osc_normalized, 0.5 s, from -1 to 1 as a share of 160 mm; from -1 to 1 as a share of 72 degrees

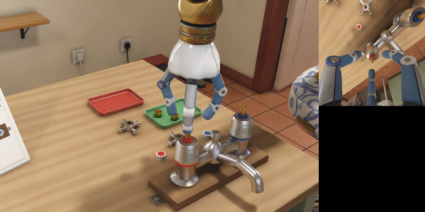R 599 83 158, 0 0 -100, -42 91 0, 57, tips 0 -37 147, 32 18 146, -32 18 146. Camera 970 632 556, -42 -76 -50, -88 47 4

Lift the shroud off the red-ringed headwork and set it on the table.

[0.020, 0.032, -0.341, 0.000, 0.000, 0.000, 0.19, 0.000, 0.000, 0.000, 0.000, 0.000, 0.000, 0.000, 0.000, 0.000]
